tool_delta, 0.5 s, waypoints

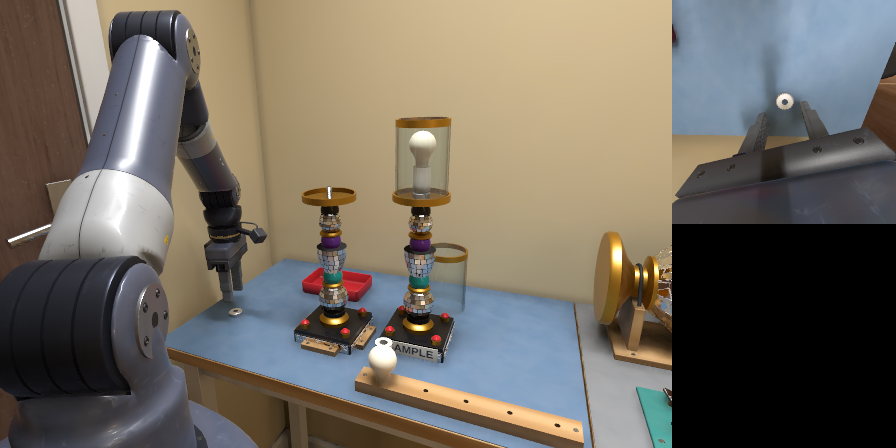R -240 399 833, 1 100 1, -13 1 -99, 47. Base. Camera 458, -1 29 96, 100 4 0

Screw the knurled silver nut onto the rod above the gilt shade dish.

R502502543500500500500 B500500500
